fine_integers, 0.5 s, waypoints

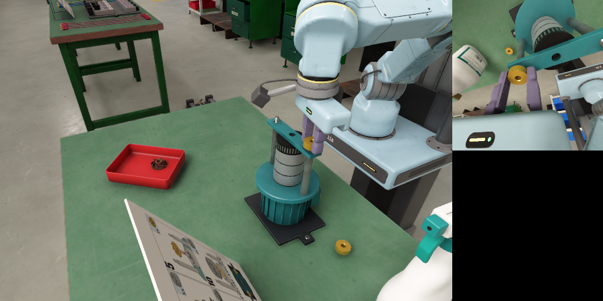R 575 268 1059, -1 0 -100, -18 -98 0, 27. Camera 901 626 1364, -33 -74 -58, -90 43 -2
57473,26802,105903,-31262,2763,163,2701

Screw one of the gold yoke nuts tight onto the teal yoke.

57730,26355,105851,-31400,411,71,4201
